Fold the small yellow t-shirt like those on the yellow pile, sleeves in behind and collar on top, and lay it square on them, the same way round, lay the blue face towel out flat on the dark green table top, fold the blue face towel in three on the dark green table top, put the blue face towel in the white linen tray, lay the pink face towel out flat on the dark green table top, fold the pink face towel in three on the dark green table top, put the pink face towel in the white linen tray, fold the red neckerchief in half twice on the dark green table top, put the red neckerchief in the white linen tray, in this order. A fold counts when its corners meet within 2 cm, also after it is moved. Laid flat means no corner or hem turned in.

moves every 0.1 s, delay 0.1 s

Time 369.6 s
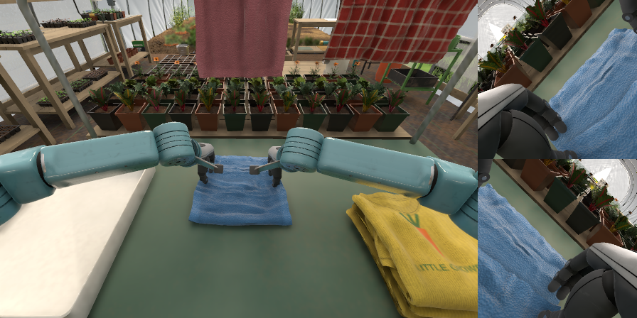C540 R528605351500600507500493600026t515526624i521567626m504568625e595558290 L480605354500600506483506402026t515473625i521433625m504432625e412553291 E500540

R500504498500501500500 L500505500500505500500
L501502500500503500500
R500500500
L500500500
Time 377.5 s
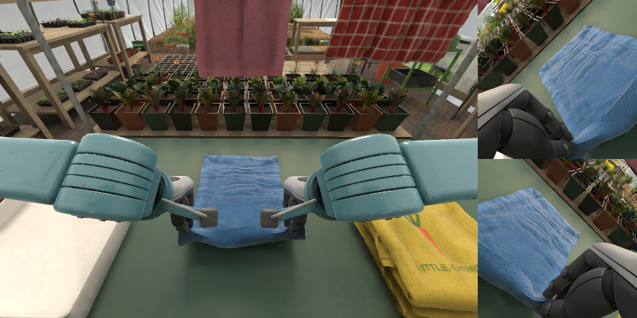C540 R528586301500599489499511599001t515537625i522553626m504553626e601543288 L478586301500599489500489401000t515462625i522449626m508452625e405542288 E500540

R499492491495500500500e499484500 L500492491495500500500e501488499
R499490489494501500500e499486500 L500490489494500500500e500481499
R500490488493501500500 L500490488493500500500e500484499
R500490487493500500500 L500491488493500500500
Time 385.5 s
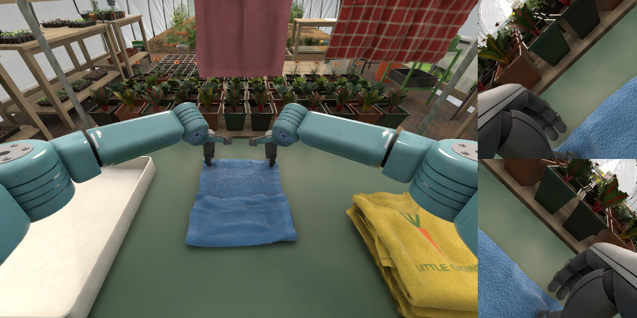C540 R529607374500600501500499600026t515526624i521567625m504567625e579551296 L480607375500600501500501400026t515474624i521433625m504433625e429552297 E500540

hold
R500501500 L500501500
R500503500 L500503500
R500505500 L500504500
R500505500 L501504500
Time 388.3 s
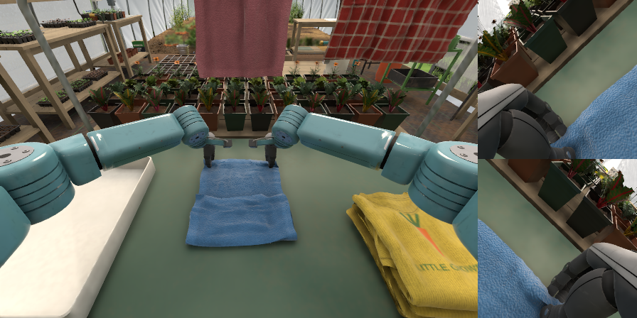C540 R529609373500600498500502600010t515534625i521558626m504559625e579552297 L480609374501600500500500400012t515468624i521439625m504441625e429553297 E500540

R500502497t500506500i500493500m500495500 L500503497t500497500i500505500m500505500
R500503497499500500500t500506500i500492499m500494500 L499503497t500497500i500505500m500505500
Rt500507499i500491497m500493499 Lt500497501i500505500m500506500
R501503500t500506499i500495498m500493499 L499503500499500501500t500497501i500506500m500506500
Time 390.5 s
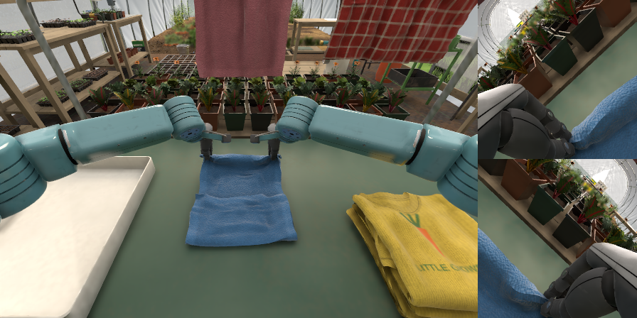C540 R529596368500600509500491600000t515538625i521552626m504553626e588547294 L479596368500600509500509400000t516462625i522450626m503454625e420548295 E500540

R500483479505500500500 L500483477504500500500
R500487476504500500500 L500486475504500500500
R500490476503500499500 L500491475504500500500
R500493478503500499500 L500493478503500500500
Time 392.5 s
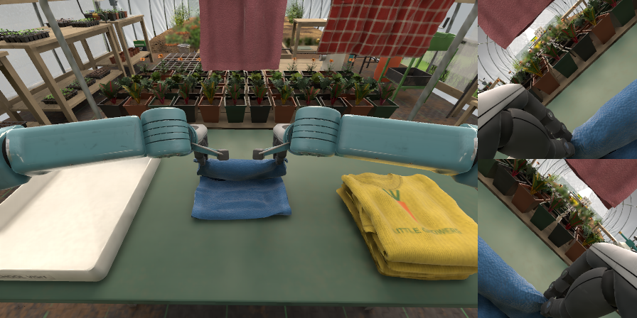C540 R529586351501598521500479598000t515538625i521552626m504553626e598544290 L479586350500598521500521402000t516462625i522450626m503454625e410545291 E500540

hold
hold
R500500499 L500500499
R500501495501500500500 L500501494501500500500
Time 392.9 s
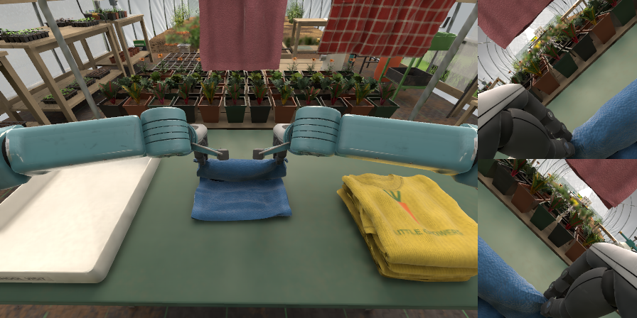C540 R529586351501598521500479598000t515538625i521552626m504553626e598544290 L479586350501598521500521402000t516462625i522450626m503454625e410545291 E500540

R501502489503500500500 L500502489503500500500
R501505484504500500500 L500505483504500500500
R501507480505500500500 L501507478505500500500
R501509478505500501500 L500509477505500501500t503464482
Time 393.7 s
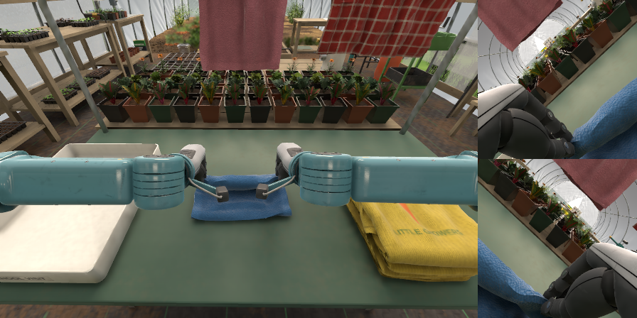C540 R530591338500595533500467595000t515538625i521552626m504553626e603550287 L479591337500595532500532405000t516462625i522450626m503454625e406550289 E500540

R500518485505500500500 L499518483506500500500
R500518487504500500500 L500518486504500500500
R500517488503500500500 L500517488503500500500
R500514492502500500500 L500514492
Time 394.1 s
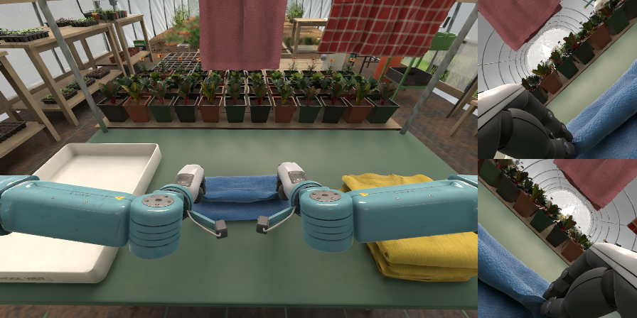C540 R530598332500592540500460592000t515538625i521552626m504553626e603555286 L479598330500592540500540408000t516462625i522450626m503454625e406555288 E500540

R500510495502500500500 L500510495501500500500
R500505498 L500505498
L500502499
hold
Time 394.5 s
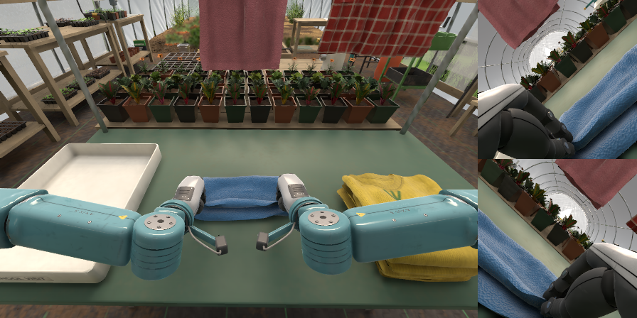C540 R530603329500591542500458591000t515538625i521552626m504553626e603559286 L479603327500591542500542409000t516462625i522450626m503454625e406559287 E500540

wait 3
L500500501
L500500501501500500500
hold
hold
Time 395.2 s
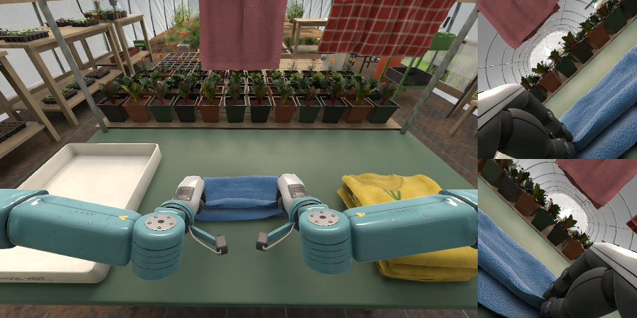C540 R530603329500591542500458591000t515538625i521552626m504553626e603559286 L479603328500591542500542409000t516462625i522450626m503454625e406559287 E500540

R500500500499500500500t504535483 L500500500499499501500
R501500501497501500500t502525489i499486494m501495496 L499500500497499501500t502475489i497514494m501503497
R501500502492501500500t501504497i500504500m500506499e500491502 L499500502492500500500t500496497i499496499m500489500e499491501
R500500503487500500500t500489499i499515499m500515500 L499500503486500500500t500511499i500485500m500478502
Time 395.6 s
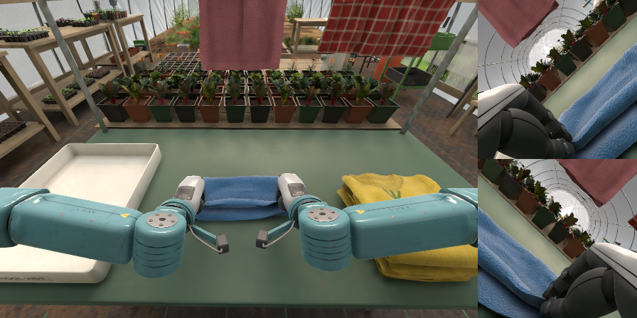C540 R530603329500592539500461592000t516538625i523552626m504554626e603558286 L479603327499592539500539408000t515461625i519448626m503453625e407559287 E500540

R499500504484500500500t499486499i499516499m500514500 L500499504484500500500t499516500i503484499m501483500
R499501504483500500500t499484500i499515498m500511500 L501501503484500500500t498517501i502485499m502483500
R499502503484500500500t500493500i500506500m500504500 L501502503485500500500t499507500i500493499m501494499
R499502501486500500500m500501500 L502502502486500500500i500499500m500498500
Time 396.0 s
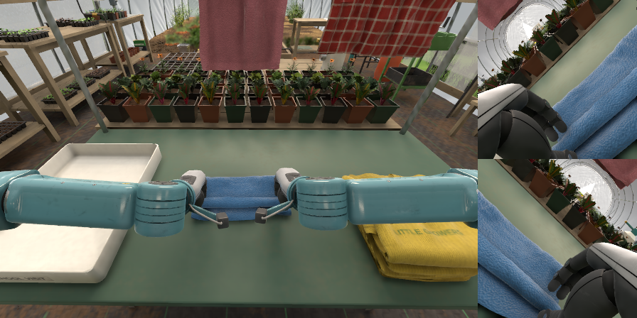C540 R530604330500599517500483599029t515525624i521569625m504569625e603554287 L479604328499599517500517401029t515475624i522431625m504431625e406555288 E500540

R499502498490500500500t500501500 L502502498489500500500t500499500
R499501494494500500500i500499500m500499500 L501501494494500499500
R500501491e501496500 L499500491497500500500i500501500e498497499
R500500489 L499500489499500500500e498497499
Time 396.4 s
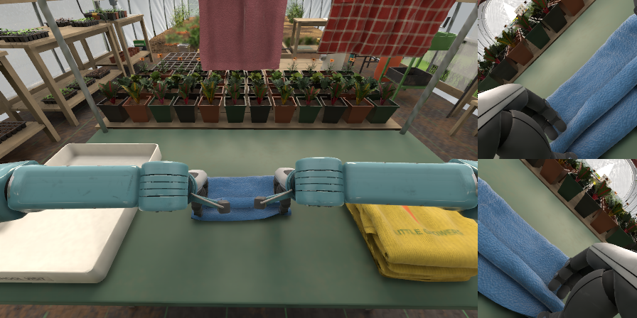C540 R529604328500600504500496600029t515525624i521569625m504569625e602552288 L480604326500600504500504400029t515475624i521431625m504431625e407554289 E500540

R500500488 L500500489e499499499
R500500489 L500501488e498501499
R500500489 L500500489
R500500488 L500500489
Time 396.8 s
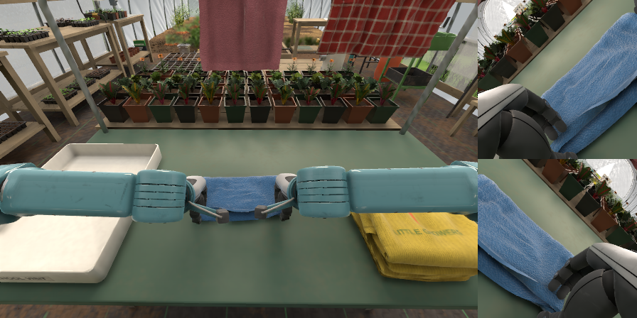C540 R529605323500600504500496600028t515525624i521569625m504568625e602552287 L480605321500600503500503400028t515475624i521431625m504431625e406553288 E500540

R500500489 L500499489
R500499490 L500499490
R500496492501500500500 L500496492502500500500
R500493493504500500500 L501493493504500500500
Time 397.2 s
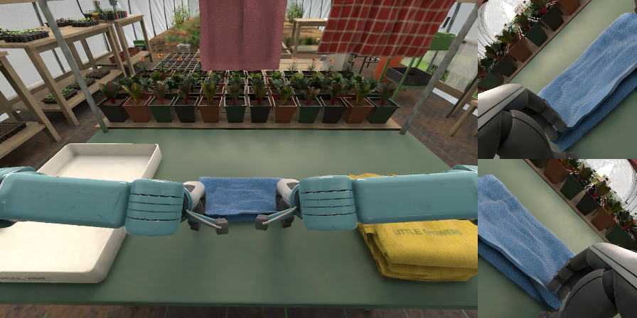C540 R529604319500600504500496600028t515525624i521569625m504568625e603552287 L480604317500600504500504400028t515475624i521432625m504431625e406554288 E500540

R500491496506500500500 L500491495505500500500
R500491497506500500500 L500491497506500500500
R500494498 L500494499504500500500
hold
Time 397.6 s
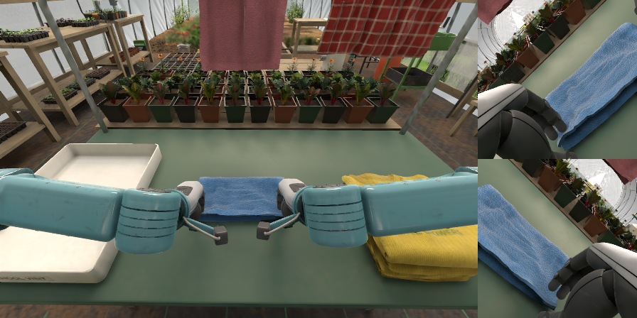C540 R529601317500599512500488599028t515525624i521569625m504568625e603552287 L480600315500599512501512401028t515475624i521432625m504431625e406553288 E500540

hold
hold
hold
R500500503499500500500 L500500503499500500500
R499500506498500500500 L500500507497500500500
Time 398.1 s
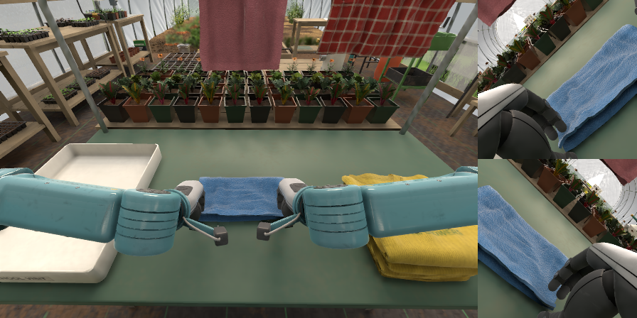C540 R529600317500599512500488599028t515525624i521569625m504568625e603552287 L480600316500599512500512401028t515475624i521432625m504431625e406553288 E500540

R499501509496500500500 L500501512495500500500
R499501510494499500500 L500501514494500501500
R499501511493499500500 L500502515493500501500e502494502
R499502510492500500500 L500502515493500500500e502494502
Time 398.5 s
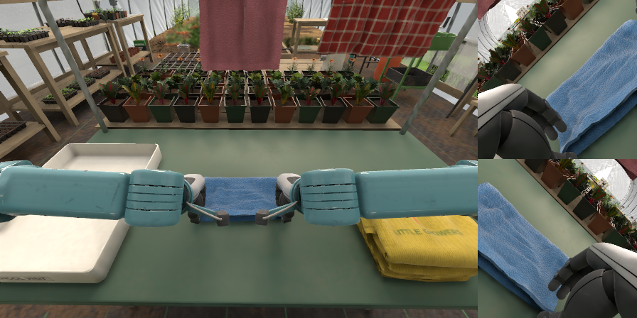C540 R529601321500600505500495600028t515525624i521569625m504568625e603551287 L480601320499600504500504400028t515475624i521432625m504431625e406552289 E500540

R499504509492500500500 L501505514493500499500
R499507508493500500500 L501507512493500499500
R499509506495500501500 L501509508494500500500
R499510502497500501500 L500510504
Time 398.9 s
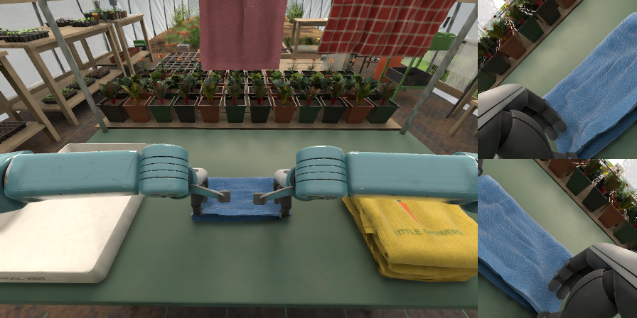C540 R529603324500600493500507600028t515525624i521569625m504568625e601551288 L480603325500600493500493400028t515475624i521432625m504431625e408551289 E500540

R500509501499500500500e499501500 L500509501499500500500
R500507500 L500507500
R500503500
Rt500504500i500497500m500499500
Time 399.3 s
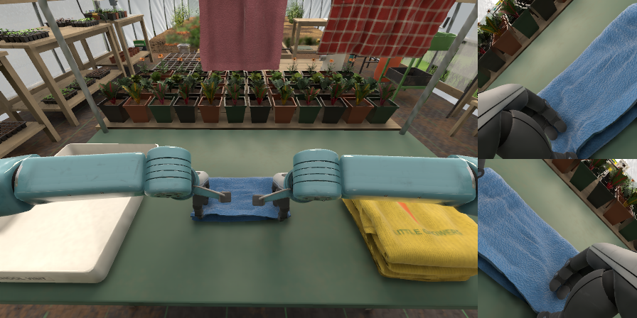C540 R528606325500600492500508600028t515525624i521569625m504568625e601552288 L480606326500600491500491400028t515475624i521432625m504431625e408553290 E500540

Rt501506499i500496499m500498499
hold
Rm500498500 Lm500500501
Rt500499500
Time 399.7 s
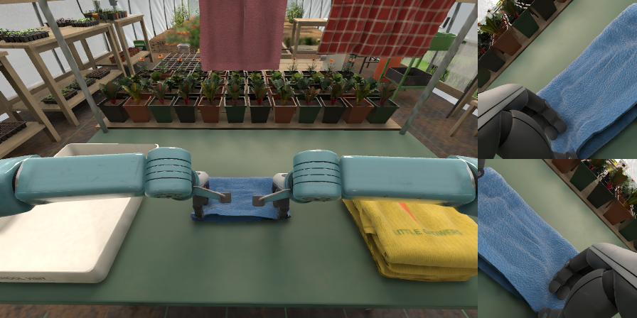C540 R528606325500600492500508600020t516531623i521565624m504566625e601552288 L480606326500600492500492400028t515475624i521432625m504431625e408553290 E500540

Ri500501501 Li499500500
Rt500497501
hold
hold
Li501500500m501500500
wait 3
R500501502499500500500t500503500i500499500m500499500 L500500501499500500500t500497500i500503500m499505499
R500501503498500500500t501512497i499493498m500496499 L500500503498500500500t500496500i500504500
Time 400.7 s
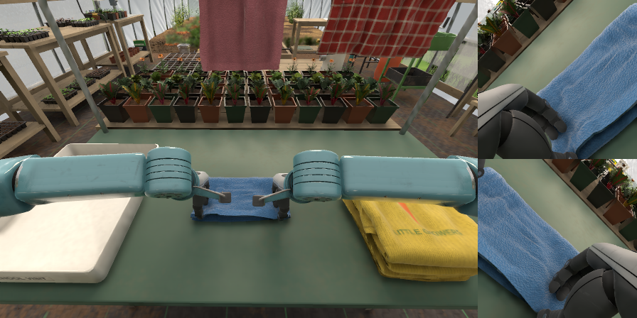C540 R528606325500600492500508600023t516527624i521566625m504566625e601552288 L480606326500600492500492400028t515475624i522432625m505432626e408553290 E500540

R500500504497500500500t502523492i499486495m500492497 L500500504497500500500t500496500i500504500m500505500
R500500504497500500500t503529488i499481493m500489496 L500500503t500496500i500504500m500505500
R500500503498500500500t502522491 L500500503498500500500t500496500i500504500
R500501503498500500500t501513494 L500500504498500500500i500504500m500505500
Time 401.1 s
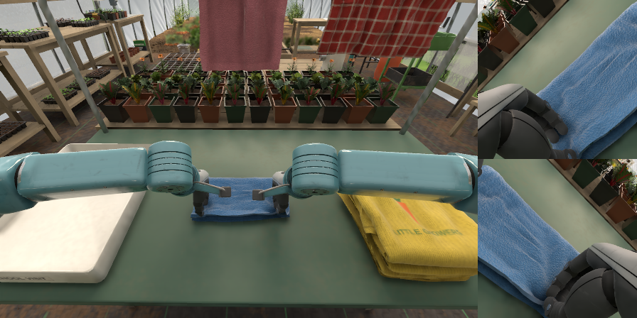C540 R529606326500599488500512599000t517546618i520554622m504558623e600552289 L480606327499599488500488401019t515470624i521436625m504437625e409553290 E500540

R500500504498500500500t502513494i500488495m500494498 L500500504497500500500t500496500i500504500m500505500
R500500504498500500500t502514494i499487495m500493498 L500500503t500496500i500504500m500505500
Ri499486495 L500500502t500496500i500504500m500505500
Rt502515493i499485494m501493498 Lt500496500i500504500m500505500
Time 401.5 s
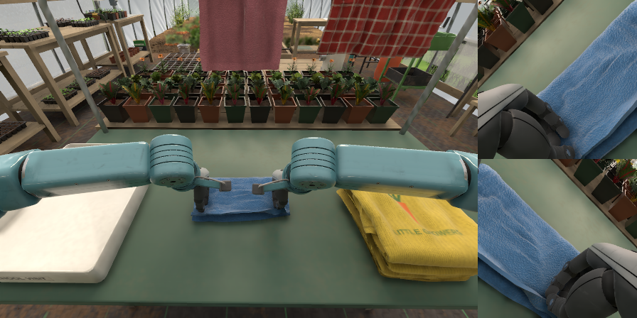C540 R529607327500599485500515599000t516547619i521555623m504556623e600551289 L480606329499599485500485401009t515466624i521442625m504443625e410552290 E500540

Rt503516492m501492497 Lt500496500i500505500m500505500
Rt503517492i499484493 Lt500496500i500505500m500506500
R500500500m501492497 Lt500496500i500505500m500506500
Rm501492497 Lt500496500i500505499
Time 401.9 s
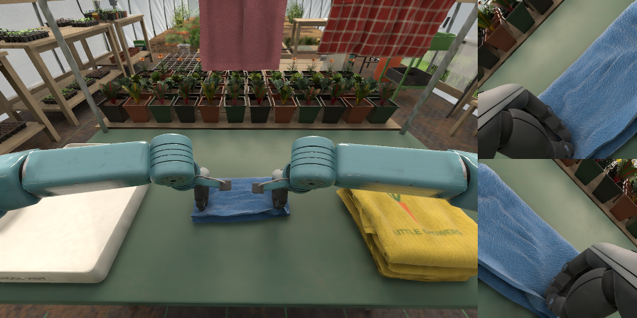C540 R528606327500599485500515599000t516547619i521554624m504555624e599551289 L480606329499599485500485401000t516461624i522447625m504449626e410552290 E500540

Rt503518491i500482492 Lt500495500i500505498
Rm500492496 Lt500494500i499505499
Rt502519491m500491496 Lt500493499
Ri494487494 Lt500492497i499503499m500503498
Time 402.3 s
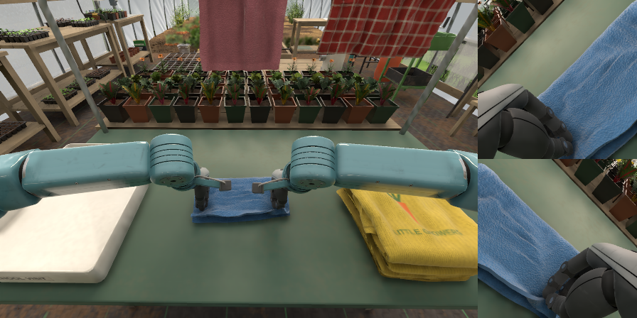C540 R529606327500599485500515599000t517549620i526551623m504554624e599551289 L480606329499599485500485401000t515459625i522449625m504452626e410552290 E500540

Ri495492496m501493497 Lt502480492i498512495m501507496
Ri496493497m501494497 Lt504470485i498520491m501511494
Rt500485507i498507504m500501502 Lt504468483i498522489m501511493
Rt500487507i498504504m499499502
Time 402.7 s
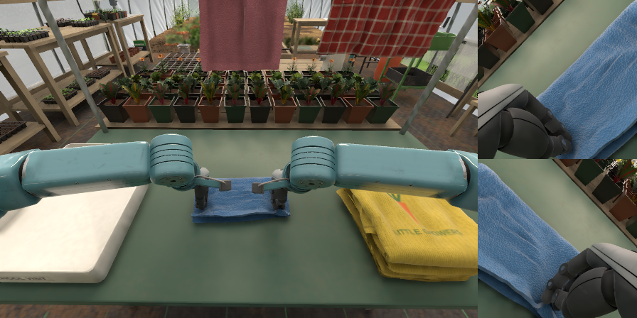C540 R529606327500599485500515599000t516556617i523546621m505551623e599551289 L480606329499599485500485401000t515456624i520449626m505454625e410552290 E500540

Rt500488507i498502503
R500498500t501490506i499499501m500496501 L500499500
Rt501492505i499497499 L500498500
R500498500t501493504 L500498500
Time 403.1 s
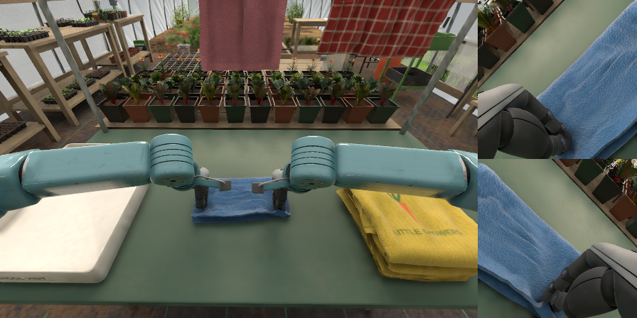C540 R528606327500599485500515599000t514553620i522550626m503550626e599551289 L480606329499599485500485401000t515455624i521449626m505454625e410552290 E500540

Rt501495503i499497499m501497499
Rt503503497i498489495m501493496
Rt504514491i496481491m502488493
Rt505522487i495476487m502486492
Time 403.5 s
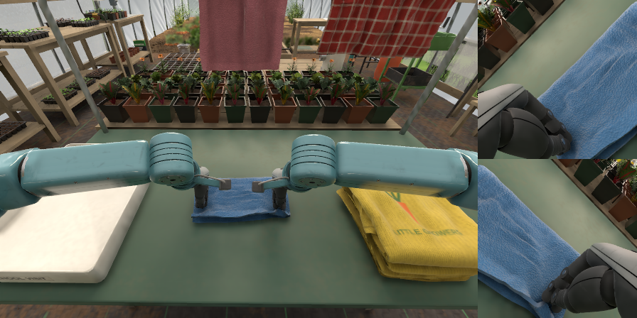C540 R528606327500599485500515599000t514554622i523550626m503549627e599551289 L480606329499599485500485401000t515455624i521449626m505454625e410552290 E500540

Rt505522489i495479489
Rm503489494 Lt500500499i500502499m499496500
R500499500t504516492i496484492m502492495 L500499499t500503500i501499500m499493501
R500496499501500500500t503497500i498497498m500504499 L500496498501500500500t500510501i501489502m499486502
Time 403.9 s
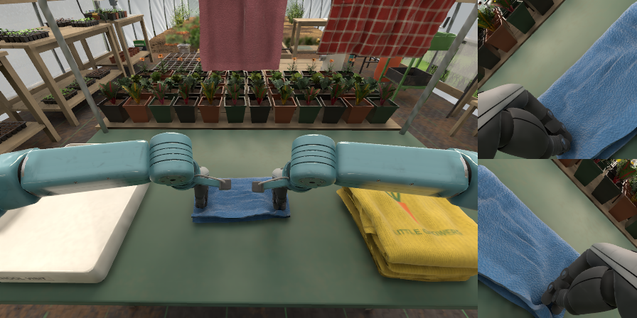C540 R528606327500599485500515599000t514556621i522547625m503547625e599551289 L480606329499599485500485401000t515455624i521449626m505454625e410552290 E500540

R500493497502500500500t501476504i499515501m500519501 L500493498502500500500t500519501i501484501m499484502
R500491496503500500500t500471504i500523502m499522501 L500491496503500500500t500520500i499486499m500482500
R501491496503500500500i500519501m500518501 L500490495503500500500t500513500i499488498m500487499
R500490495504500500500m500513502 L500490494504500499500i499494499
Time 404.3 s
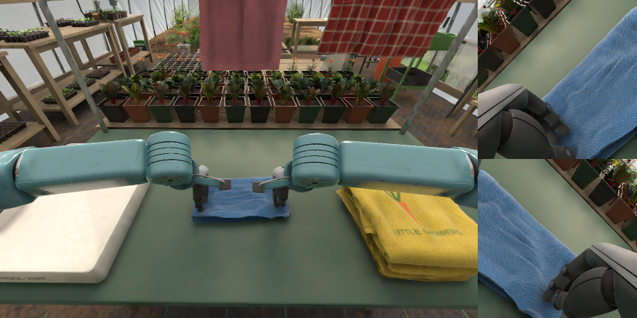C540 R529603326500599488500512599000t514556617i522551623m504554623e600550289 L480603328500599488500488401021t515472625i522435627m504436626e409551290 E500540

R500492494505500500500t501480503i499511500m500508500 L500493493505500500500
R500496493506500500500i499505500 L500496491506500500500i500499500
R501499493506500500500 L500498492506500500500
R500500494505500500500 L500500493505500500500
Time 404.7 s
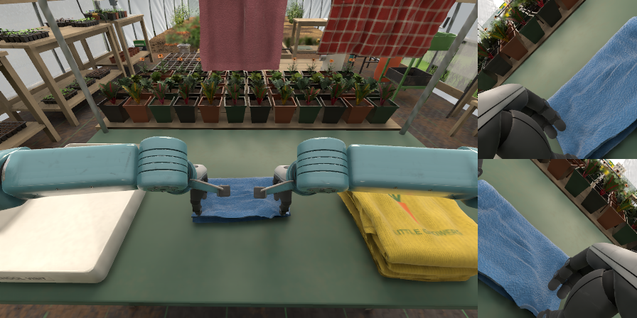C540 R529600324500600495499505600031t515524625i522570625m504570625e601549288 L480600325500600495500495400034t515477625i521429626m504429625e407550289 E500540

R500500496503500500500 L500500495503500500500
hold
hold
hold
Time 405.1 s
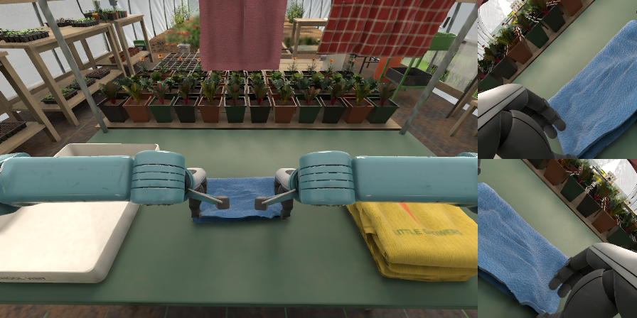C540 R529600323500600500500500600034t515523625i521571626m504571625e602550288 L480600323500600500500500400034t515478625i521429625m504428625e407551289 E500540

R499503500 L500502500
R499505501 L500505500
R499507501499500500500 L501508500499500500500
R500509502 L501509500
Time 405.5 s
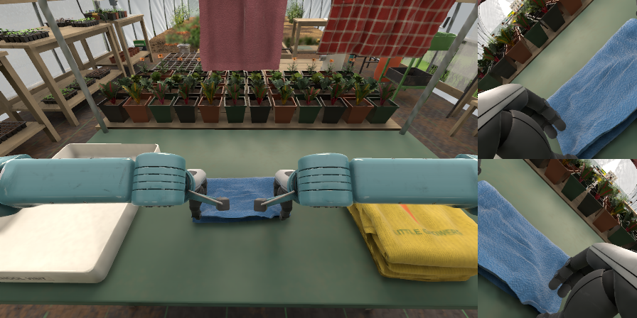C540 R529601323500600500500500600034t515523625i521571626m504571625e602551288 L480601323500600500500500400034t515478625i521429625m504428625e407552289 E500540

R500509502 L501509500
R500508502499501500500 L500508500
R499506501 L500506500499501500500
R499504500 L500505500
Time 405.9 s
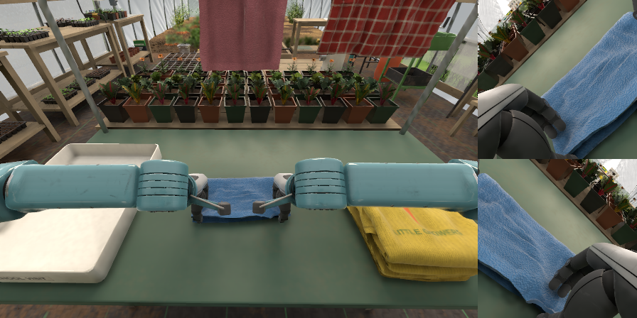C540 R528605324500600498500502600034t515523625i521571626m504571625e601552288 L480605323500600499500499400034t515478625i521429625m504428625e407554289 E500540

R500502500
hold
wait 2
R500501500 L500501500
R500503500 L500503500
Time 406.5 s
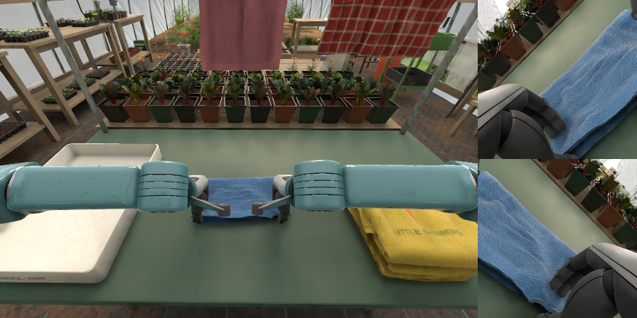C540 R528606324500600498500502600034t515523625i521571626m504571625e601553288 L480606323500600498499498400034t515478625i521429625m504428625e407554289 E500540

R500504500 L500504500
R500504500 L500504500
R500504500 L500504500
Rm500500501
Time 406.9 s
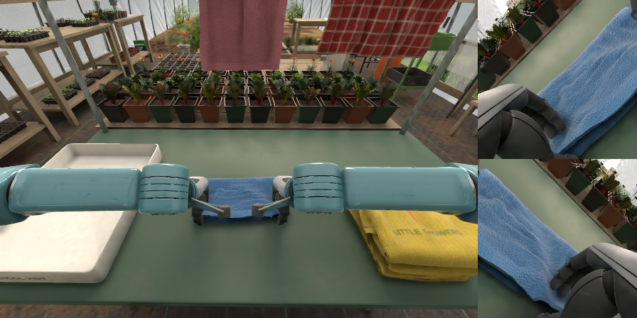C540 R528607324500600498500502600033t515523625i521571626m504571625e601554288 L480607323500600498499498400034t515478625i521429625m504429625e407555288 E500540

R500501500 L500500500m501500500
L500500500
R500501500 L500501500
hold
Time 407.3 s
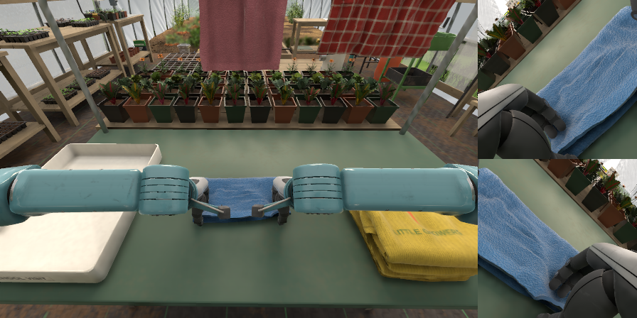C540 R528607324500600498500502600034t515522625i521571625m504571625e601554288 L480607323500600498499498400034t515478625i521429625m504429625e407555289 E500540

hold
L500501500
Rm500501500
hold
Lm500500501
R500501501t500506500i500495500m500495500 L500501501t500494500i500505500m500504500
R500501502 L500501502m500505500
R500501503t500506500i500494500m500495500 L500501503t500494500i500505500m500505500
R500501503t500505500i500494500m500495500 L500501503t500494500i500506500m500505500
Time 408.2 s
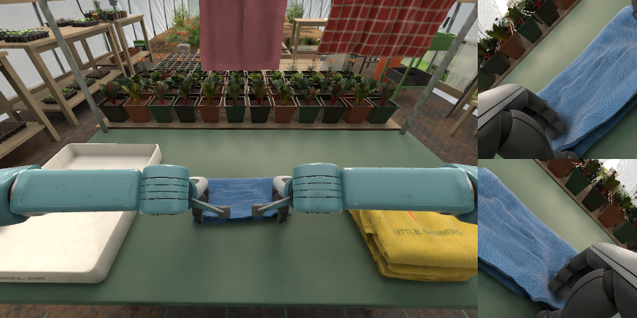C540 R528607324500600498500502600025t515527625i521567626m504567625e601554288 L480607324500600498500498400025t515473625i521432626m505432625e407555288 E500540

R500501503t500505500i500494500m500495500 L500501503t500495500i500505500m500505500
R500501503t500504500i500494500m500495500 L500501504t500495500i500506500m500505500
R500501503t500505500i500494500m500495500 L501501504t500494500i500506500m500505500
R500501504t500505500i500493500m500495501 L501501503t500494500i500506500m500505500
